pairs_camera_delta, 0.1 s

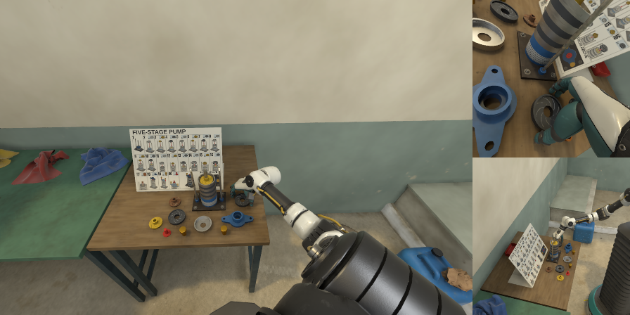R 27 190 908, 0 76 65, -83 -36 42, 84, tips 15 -3 125, 24 96 125, 6 96 125, -10 40 66, -22 39 59. Base. Head -42 41. Camera 756, 0 -76 -65

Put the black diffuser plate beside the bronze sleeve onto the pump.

position x=+1 y=+1 z=+1 rotation rx=+0.2 ry=+0.0 rz=+0.0 grip=-1 thumb thumb_x=+0 thumb_y=+0 thumb_z=+0 index index_x=+0 index_y=+0 index_z=+1 middle middle_x=+0 middle_y=+0 middle_z=+0 ring ring_x=+0 ring_y=+0 ring_z=+0 little little_x=+0 little_y=+0 little_z=+0 | base forward=+0 left=+0 turn_left=+0.0
